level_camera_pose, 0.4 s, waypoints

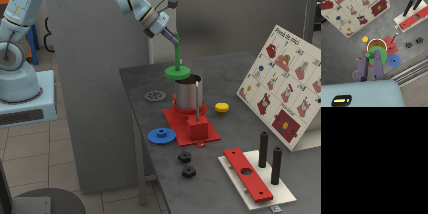R 22 434 1244, 71 69 -12, -17 0 -99, 13. Base. Camera 736, -3 47 88, 100 5 0
R506609561571569488483500401013 B500500500

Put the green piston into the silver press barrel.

R513609559571569487483499401000
